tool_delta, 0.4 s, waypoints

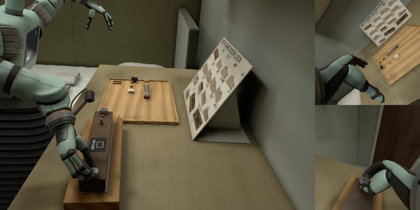R -126 410 535, 60 80 -5, -7 0 -100, 18, tips 12 25 104, 20 55 105, 5 56 105. L -247 243 1329, 0 100 0, -99 0 -12, 81, tips 13 10 103, 18 -89 104, 3 -90 105. Base. Camera 1327, 2 41 91, 100 -5 0

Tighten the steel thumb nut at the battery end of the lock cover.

R501499501479500528483t505529486i497484494m499486494 L500500500500500500500 B500500500
